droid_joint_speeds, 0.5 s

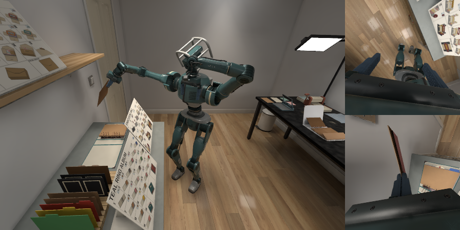R joints 118 74 -96 96 -119 94 -46, 499 -532 1210, 43 -50 -76, -72 31 -62, 0. L joints 152 42 -111 111 139 -97 64, 313 163 1270, 0 0 -100, 0 -100 0, 110. Torso joints 440. Base. Camera 1080 683 1649, -66 -57 -50, -66 75 2

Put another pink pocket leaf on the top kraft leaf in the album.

[-0.24, 0.31, 0.11, 0.09, 0.39, -0.61, 0.90, 1.00, 0.00, 0.00, 0.00, 0.00, 0.00, 0.00, 0.00, 0.00, 0.000, 0.000, 0.000, 0.000]
